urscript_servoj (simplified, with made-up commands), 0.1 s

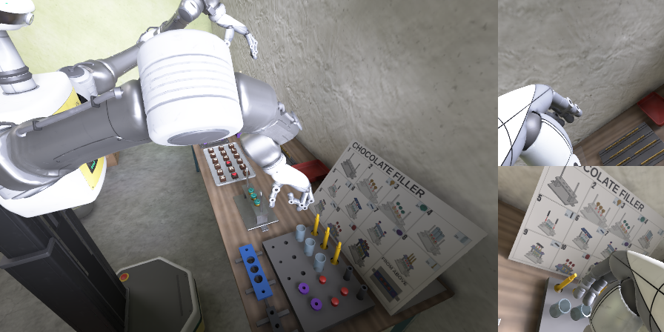R joints 108 58 -121 100 -106 54 -87, 631 -252 174, -12 0 -99, 91 -39 -11, 63, tips 10 0 134, 26 80 135, 7 79 135, -11 43 72. L joints 79 65 -42 113 73 -97 60, 656 250 472, 0 0 -100, -100 0 0, 104, tips 9 10 133, 25 -112 135, 6 -113 135, -11 -113 131. Torso joints 744. Base. Camera 371 -698 697, 24 76 -60, 94 -33 -4
right: servoj([1.8791, 1.0127, -2.1178, 1.7452, -1.8451, 0.9348, -1.5216])
right: rq_move(101)
right: set_thumb([0.010, 0.000, 0.134])
right: set_index([0.026, 0.080, 0.135])
right: set_middle([0.007, 0.079, 0.135])
right: set_ring([-0.011, 0.043, 0.072])
left: servoj([1.3875, 1.1416, -0.7358, 1.9645, 1.2770, -1.6926, 1.0396])
left: rq_move(0)
left: set_thumb([0.009, 0.010, 0.133])
left: set_index([0.025, -0.112, 0.135])
left: set_middle([0.006, -0.113, 0.135])
left: set_ring([-0.011, -0.113, 0.131])
set_torso([0.744])
set_base([0.000, 0.000, 0.0000])

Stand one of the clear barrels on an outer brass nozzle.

right: servoj([1.8565, 1.0561, -2.1443, 1.7220, -1.8969, 0.9125, -1.4890])
right: rq_move(122)
right: set_thumb([0.012, 0.010, 0.134])
right: set_index([0.025, 0.080, 0.135])
left: servoj([1.3873, 1.1411, -0.7366, 1.9647, 1.2761, -1.6927, 1.0399])
set_base([0.000, 0.000, 0.0001])
